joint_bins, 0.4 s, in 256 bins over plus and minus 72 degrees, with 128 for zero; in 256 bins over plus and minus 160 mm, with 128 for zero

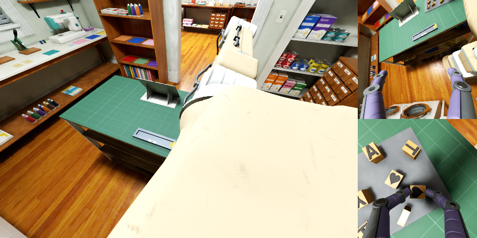R joints 14 100 -89 111 -31 -22 -35, -10 -607 892, -25 -23 -94, -67 74 0, 27, tips 0 -21 145, 0 23 146. L joints 112 33 -72 142 -66 5 -169, 288 44 1252, 25 -58 -77, -88 19 -43, 126, tips 0 75 146, 0 -74 147. Torso joints 639. Base. Head -70 50. Camera 40 -75 1504, 22 -60 -77, -94 -34 0

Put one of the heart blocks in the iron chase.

129 132 130 132 126 129 129 25 128 128 128 128 128 128 128 128 128 128 128 128 128 255 128 128 128 128 128 128 128 128 128 128 128 128
